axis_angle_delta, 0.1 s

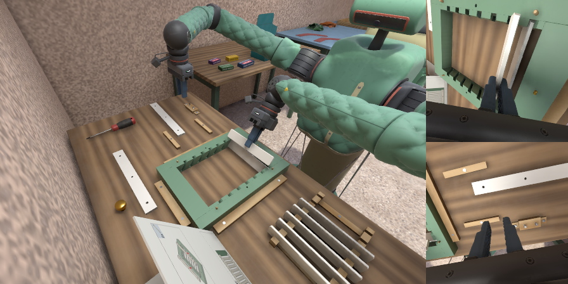R 703 -343 157, 0 1 -100, 10 -99 -1, 22. L 600 -29 77, 56 10 -82, -82 -7 -57, 6. Camera 990 319 532, -42 -62 -67, -84 54 3

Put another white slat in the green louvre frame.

right position: 0.0 0.1 0.0; rotation: -0.81 0.10 -0.58 0.1
left position: 0.9 0.0 -1.4; rotation: -0.23 -0.97 0.07 0.5; gripper: 0.0
